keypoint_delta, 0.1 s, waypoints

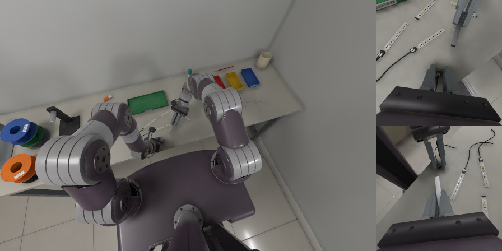R -85 803 410, -40 67 -62, -85 -1 53, 11. L -164 828 306, 24 82 53, 91 0 -41, 22. Camera 850, 0 90 44, 100 0 0

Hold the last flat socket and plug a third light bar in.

R499500500491500505509500493 L500504499500502499500501500
